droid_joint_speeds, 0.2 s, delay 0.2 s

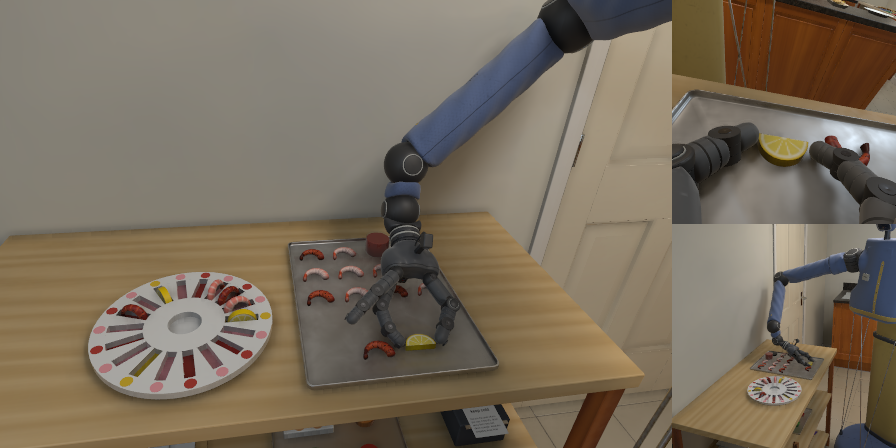R joints 63 58 -108 100 -43 44 88, 455 -210 30, -47 78 -42, 81 57 16, 94, tips 0 -35 175, 15 126 155, -15 37 178. Torso joints 935. Base. Camera 343 381 567, 37 -79 -49, -89 -45 3

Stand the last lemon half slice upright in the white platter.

[-0.01, -0.02, 0.00, -0.02, 0.00, 0.00, -0.01, 0.38, 0.000, 0.000, 0.000, 0.000, 0.000, 0.000, 0.000, 0.000, 0.000, 0.000, 0.000, 0.000, 0.00]
